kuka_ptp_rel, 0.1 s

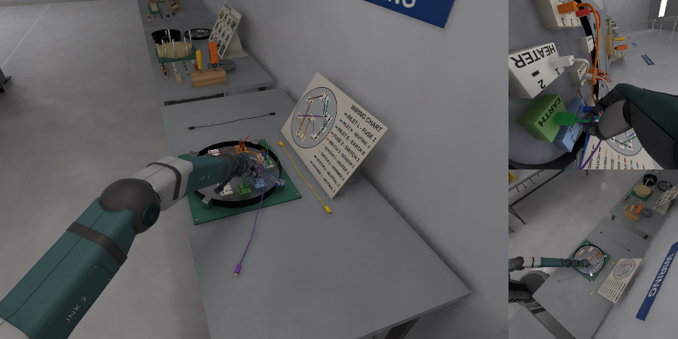R joints 28 71 50 2 -51, 784 -410 72, 18 -63 -76, 98 17 9, 0, tips 14 37 124, 18 58 126, 6 45 63. Torso joints 625. Base. Camera -17 -347 766, 76 -5 -65, -7 -100 0

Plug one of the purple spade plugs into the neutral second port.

PTP_REL {A1 0.08, A2 -0.30, A3 1.14, A4 -1.58, A5 0.98}
